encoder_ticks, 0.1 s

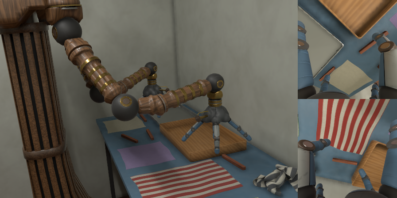R joints 64 46 -73 86 44 -99 -56, 676 -471 141, 0 1 -100, 40 92 1, 136, tips 0 -82 179, 146 0 157, 0 73 179, -146 0 157. L joints -73 39 94 111 -40 -104 56, 560 192 125, 0 0 -100, 0 -100 0, 195, tips 0 110 179, 146 0 158, 0 -110 179, -146 0 158. Torso joints 513. Base. Camera 98 -1669 725, 22 94 -26, 97 -25 -8
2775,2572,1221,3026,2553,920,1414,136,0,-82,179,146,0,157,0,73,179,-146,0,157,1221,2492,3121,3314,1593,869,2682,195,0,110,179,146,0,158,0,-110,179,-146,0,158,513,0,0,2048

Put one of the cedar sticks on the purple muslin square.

2755,2571,1236,3009,2543,920,1468,118,0,-74,179,146,0,157,0,61,179,-146,0,157,1251,2504,3141,3327,1581,875,2626,195,0,110,179,146,0,158,0,-110,179,-146,0,158,512,0,0,2048
